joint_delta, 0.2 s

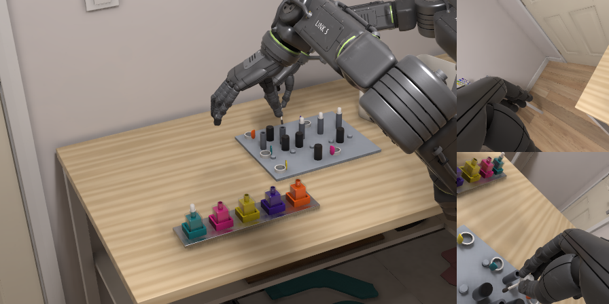R joints 99 66 -110 81 121 -49 -43, 566 -359 131, 0 0 -100, 69 72 0, 3, tips 13 31 105, 20 45 106, 5 48 106, -8 34 52, -18 33 47. L joints 166 45 -131 117 104 -81 78, 432 215 412, 0 0 -100, -93 -38 0, 81, tips 13 10 103, 18 -89 104, 3 -90 105, -11 -90 102, -24 -88 86. Torso joints 686. Base. Camera 35 1256 993, 33 -80 -51, -93 -36 -4

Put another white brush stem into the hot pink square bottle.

R532461486581428535646497t501507498i500498499m500495498r500500500l500500500 L499500500499500500499500
